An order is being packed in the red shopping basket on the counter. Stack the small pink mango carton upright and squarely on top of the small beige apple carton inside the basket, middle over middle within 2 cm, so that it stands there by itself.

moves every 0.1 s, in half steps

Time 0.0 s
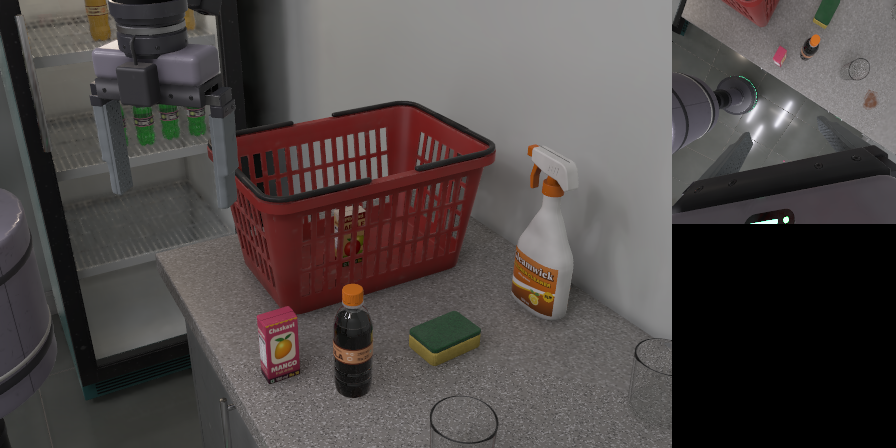C528 R458583422500600500595500470110e389513461

R500500500500500500460
R502504506502502499460
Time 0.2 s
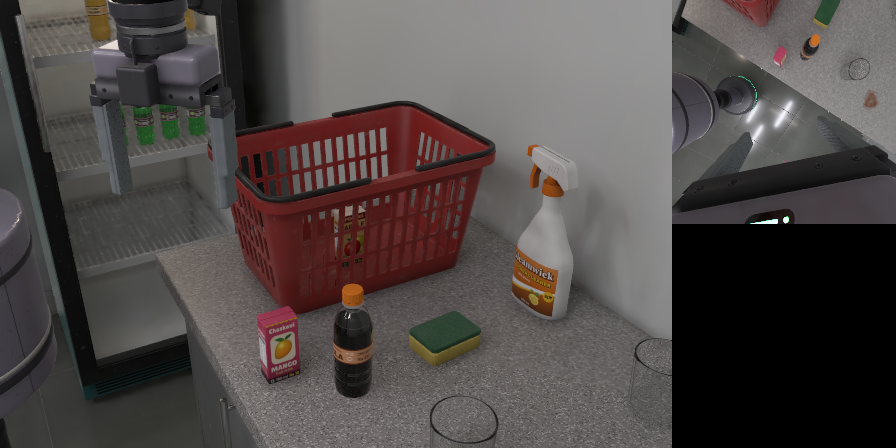C528 R458583422500600500595500470110e389513461

R506512515502506499460
R513528530503514498460
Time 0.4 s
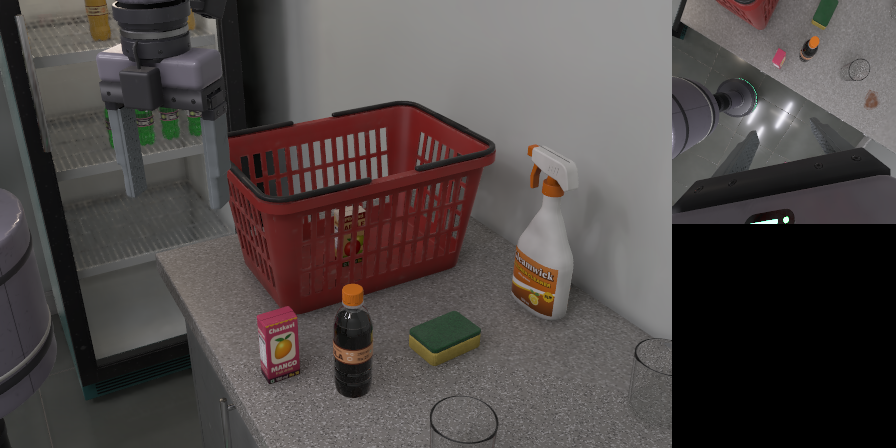C528 R459585424501600501594500467076e389513462

R521546549508522494481
R524560556509528492500
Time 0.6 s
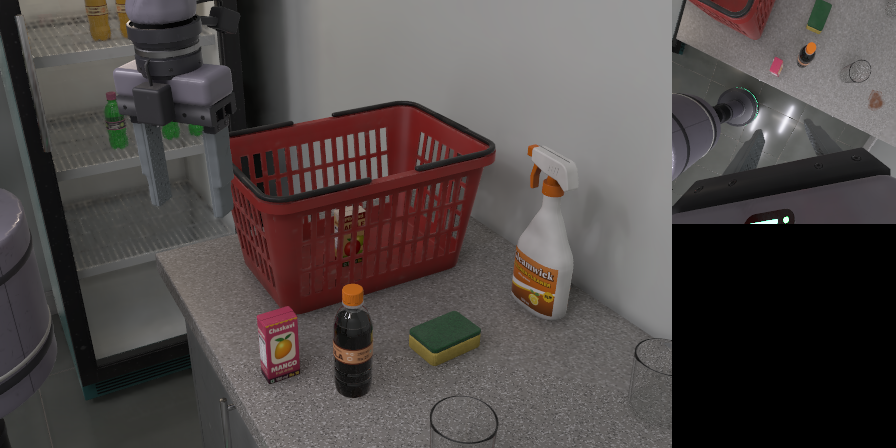C528 R462591430503600504591499458068e389512463

R525566558509530492500
R525570558510530490500
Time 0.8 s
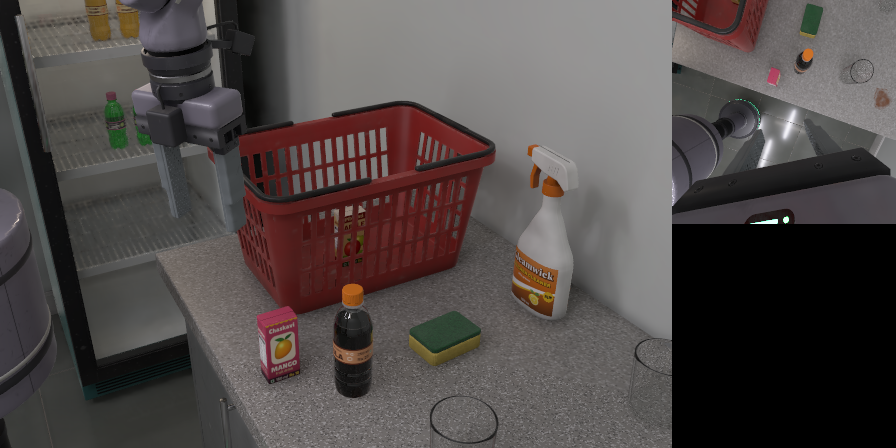C528 R465599437507600506585498448068e390512465

R526574555510530490500
R523576552510532490500
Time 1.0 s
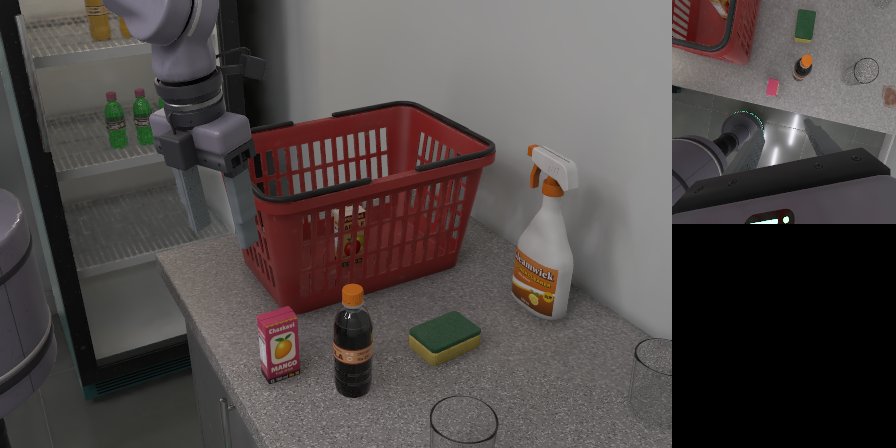C528 R467607443510599509578497438068e391513466

R522576550510532490500
R522578550511530488500
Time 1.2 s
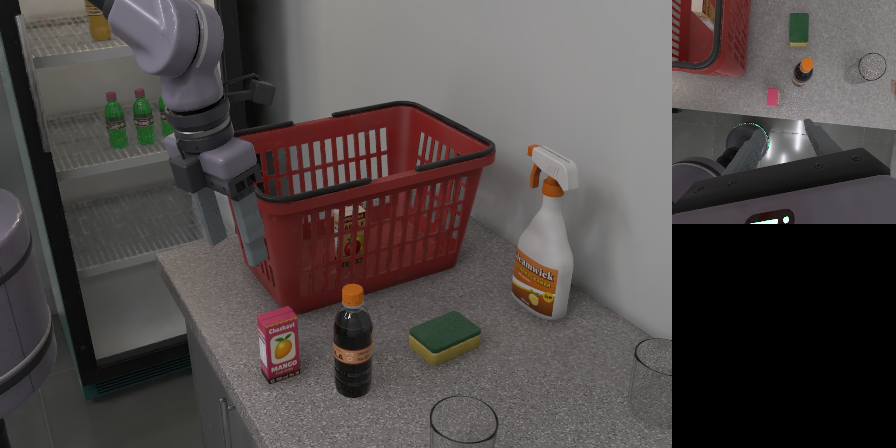C528 R470616448515598511570498429068e393514467

R521578549511530488500
R520580547510532490500
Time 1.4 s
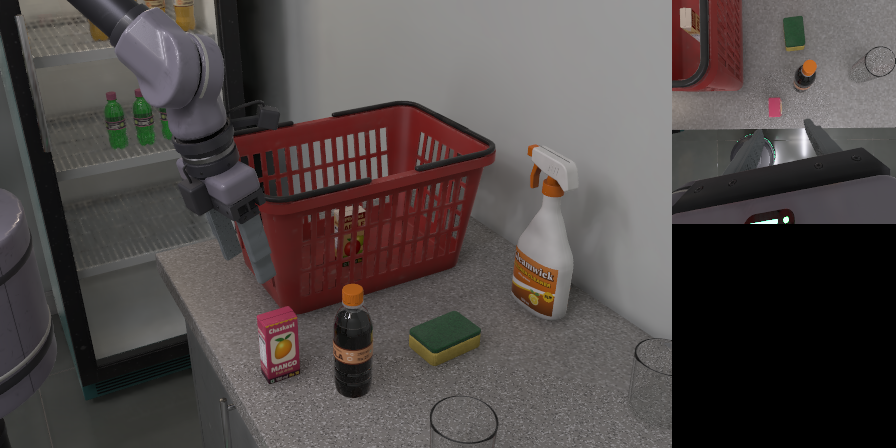C528 R472625453520597513561498421068e395515468

R522580543510532490500
R520576540509526492500
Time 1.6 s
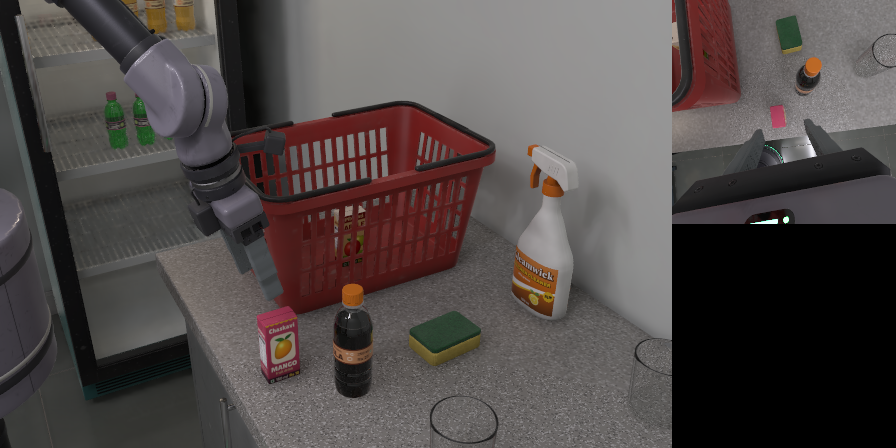C528 R475634458524596514552500414068e398518468

R515568533505518494500
R512554521504510495500
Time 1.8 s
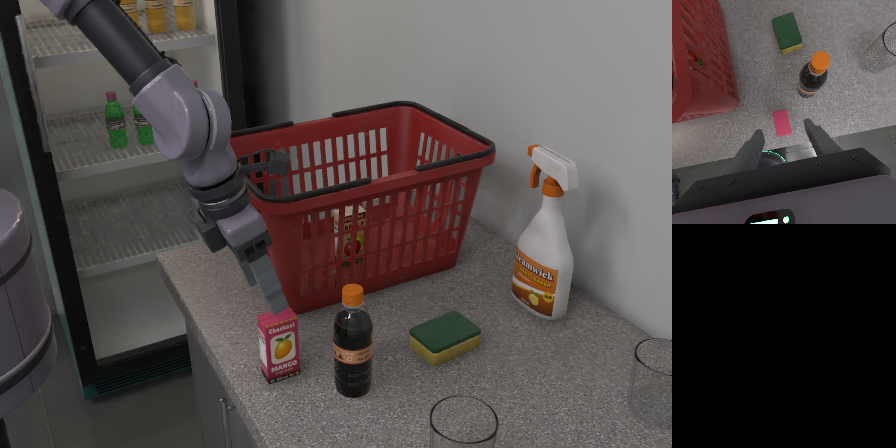C528 R476641461526596514547500412068e402520469

R508536512
R503520505
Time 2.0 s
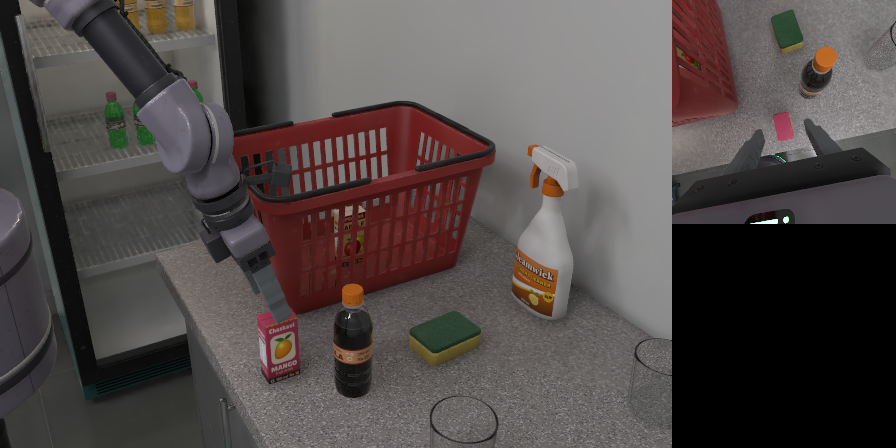C528 R477644462527595514546501411068e404523469

hold
hold
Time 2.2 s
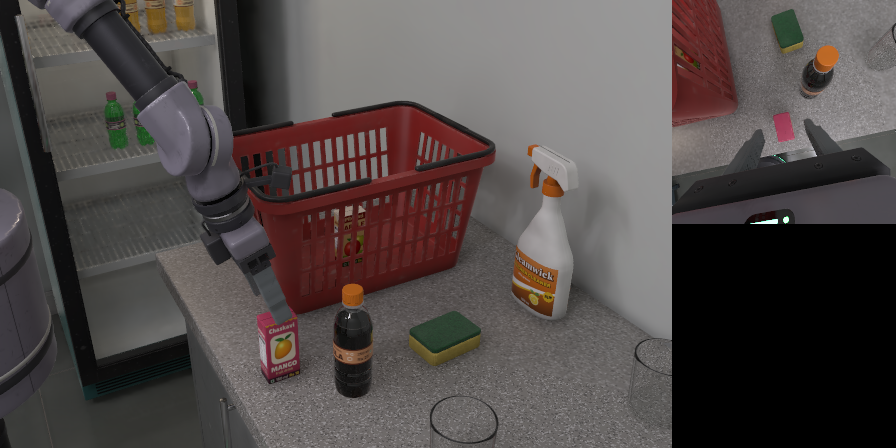C528 R477644462527595514546500411068e405523469

R500502500
R501514502
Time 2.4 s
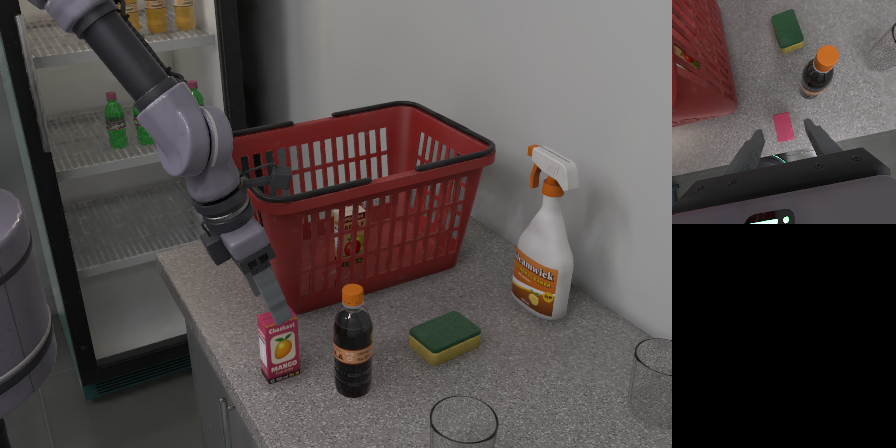C528 R477645462527595514546500411068e405523469

R503528505
R509548506499498498500
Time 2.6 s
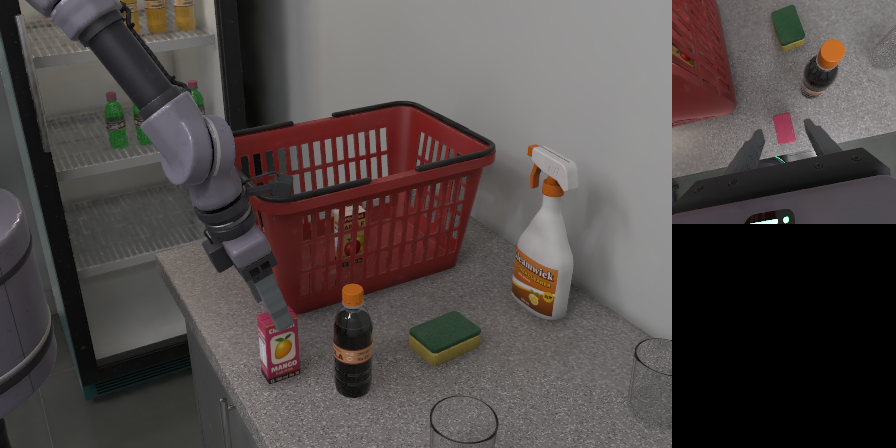C528 R478649463527595514546500411068e406525468

R510562508
R509558506
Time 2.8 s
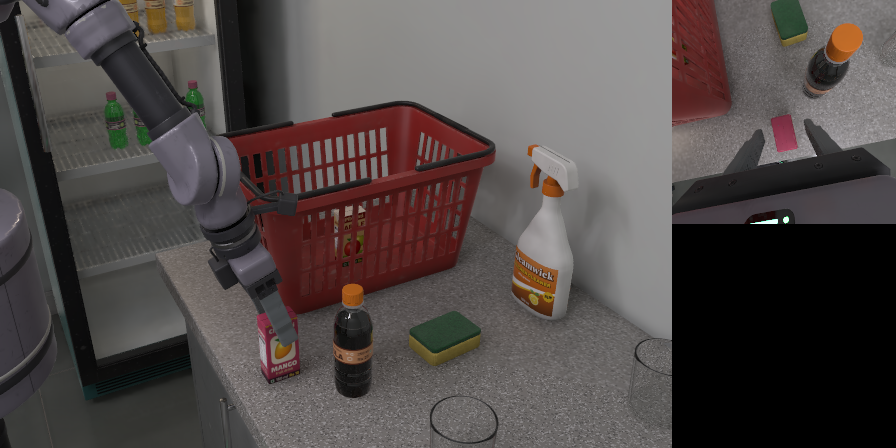C528 R479656464527595514547500412068e410529468

R508546504
R504532502
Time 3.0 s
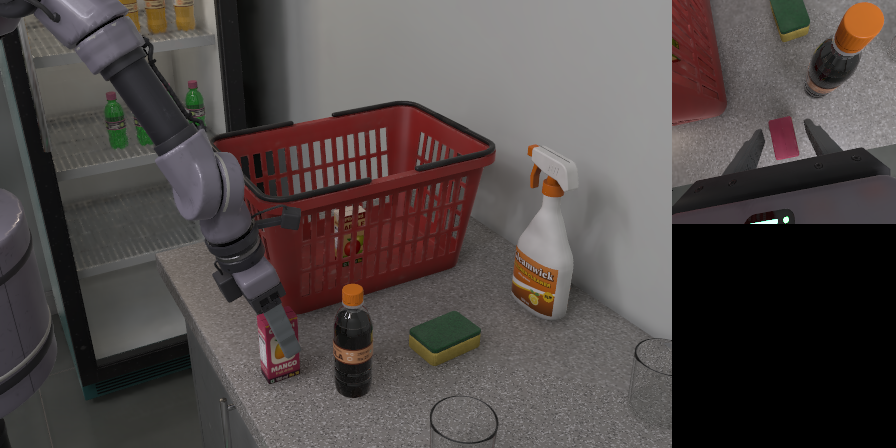C528 R479661464527595514547500412068e413533468

R503520501
hold
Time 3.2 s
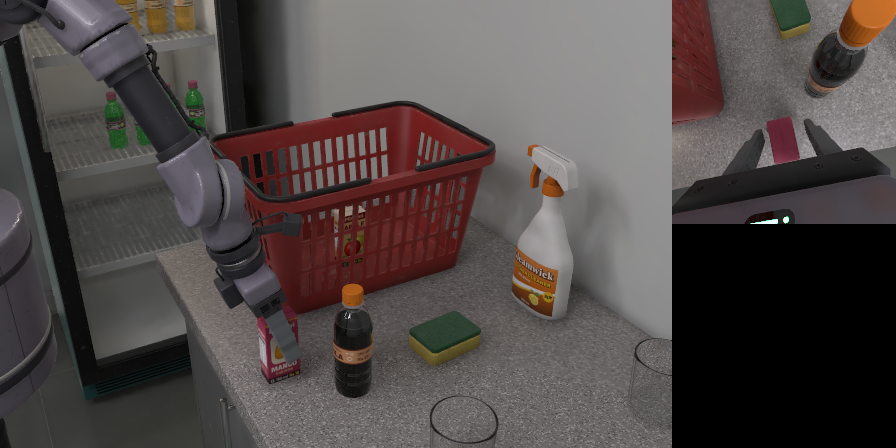C528 R479663464527595514547500412068e414534467

hold
hold
R500500500500500500460
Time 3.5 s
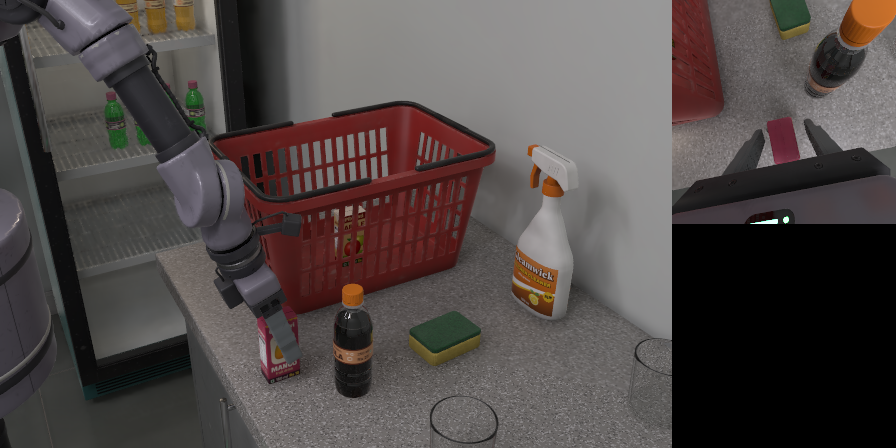C528 R479662464528595514547500412068e414534467

R500500500500500500460
R500500500500500500460
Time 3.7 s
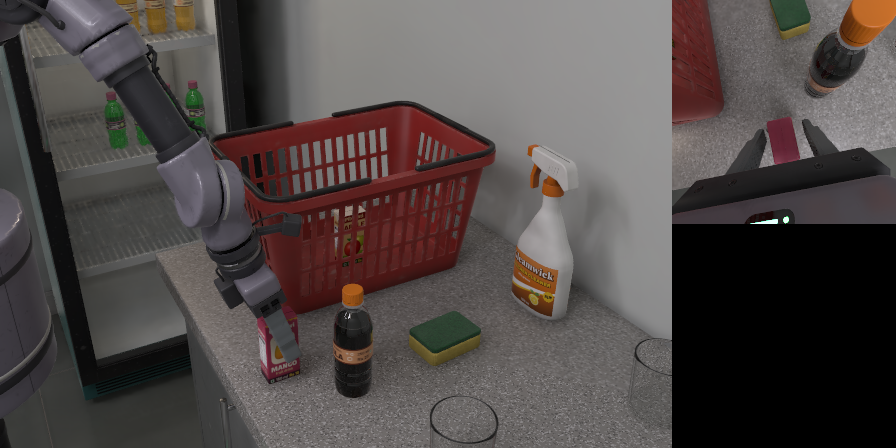C528 R479663464528595514547500412051e414534467

R500500500500500500463
hold
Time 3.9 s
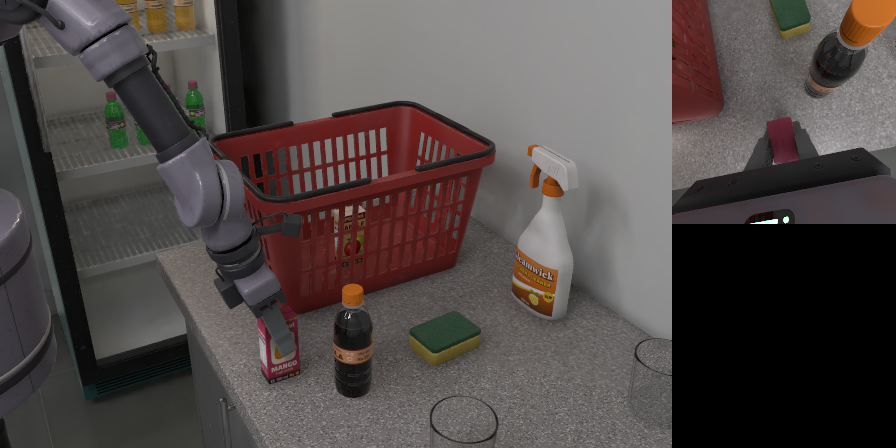C528 R479663464528595514547500412030e414535467

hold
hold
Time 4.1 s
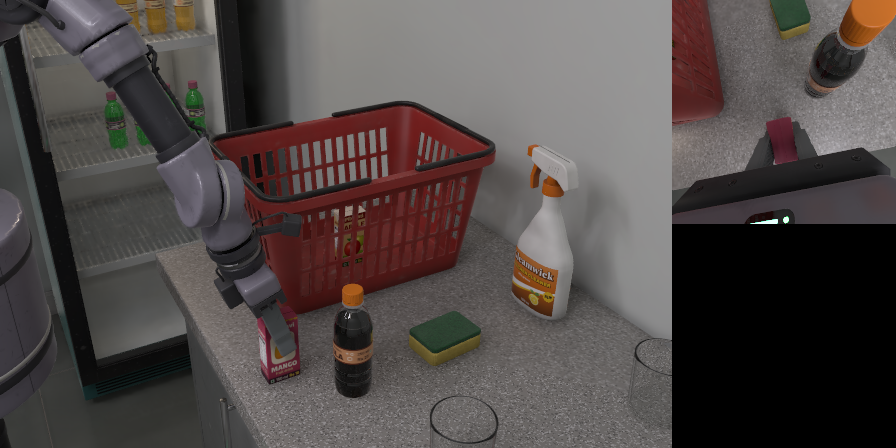C528 R479663464528595514547500412028e414535467

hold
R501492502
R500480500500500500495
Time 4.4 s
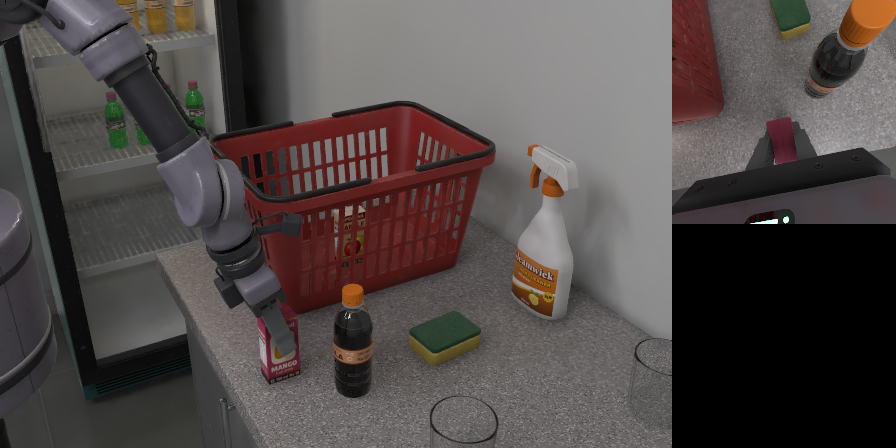C528 R480662464528595514547500412028e414534468

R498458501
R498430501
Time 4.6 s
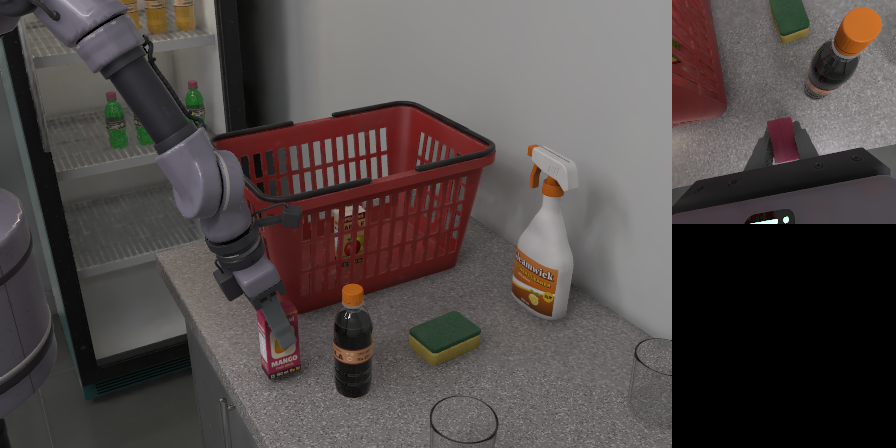C528 R480658464528595514547499412031e412531468

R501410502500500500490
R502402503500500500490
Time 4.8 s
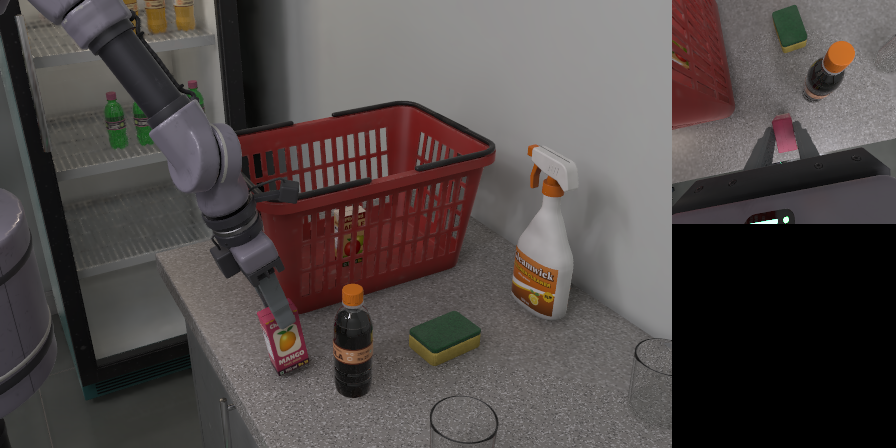C528 R480648464528595514547499412032e407526469

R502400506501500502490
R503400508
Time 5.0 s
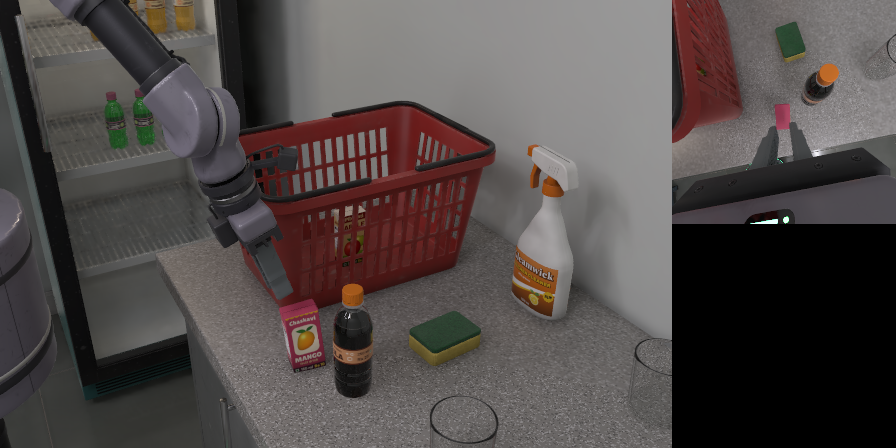C528 R480637465528595514547499412021e402520471

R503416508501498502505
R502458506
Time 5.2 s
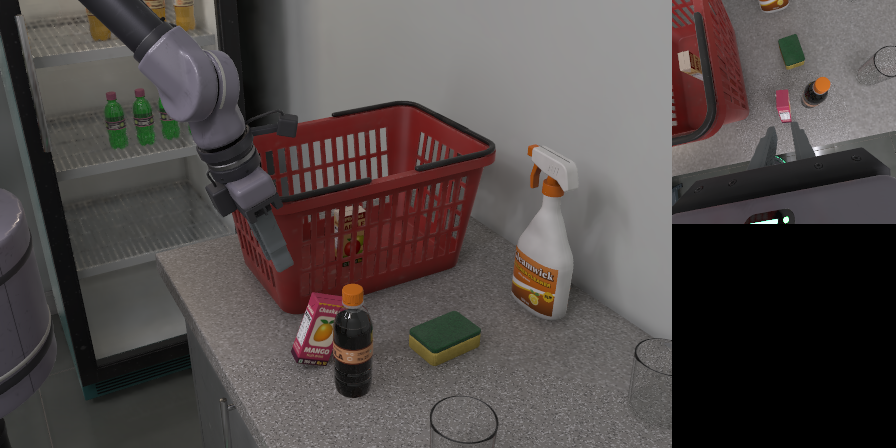C528 R480627466528595514547499412026e398516473

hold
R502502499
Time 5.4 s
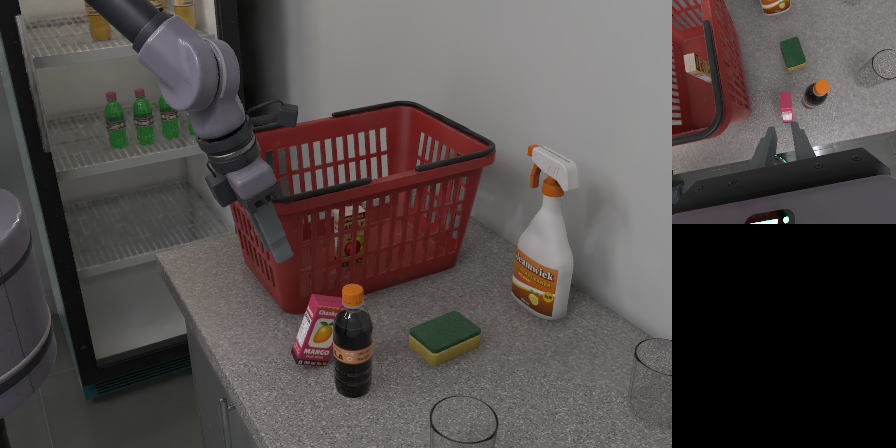C528 R480626466528595515547500412026e398516473

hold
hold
